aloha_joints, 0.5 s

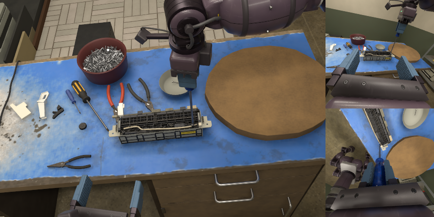R joints 82 64 -68 96 -91 87 20, 655 -247 258, 1 0 -100, 49 -87 1, 24. L joints 36 40 -36 112 -119 14 -13, 609 38 235, 55 -84 -1, -84 -55 0, 94. Torso joints 216. Camera 329 103 801, 47 -37 -80, -73 -67 -11
[0.626, 0.690, -0.636, 1.955, -2.083, 0.241, -0.225, 1.00, 1.434, 1.115, -1.179, 1.669, -1.592, 1.515, 0.344, 0.26, 0.216]

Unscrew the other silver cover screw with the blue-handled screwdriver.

[0.627, 0.689, -0.634, 1.955, -2.084, 0.244, -0.224, 1.00, 1.435, 1.120, -1.195, 1.674, -1.586, 1.498, -0.754, 0.00, 0.215]
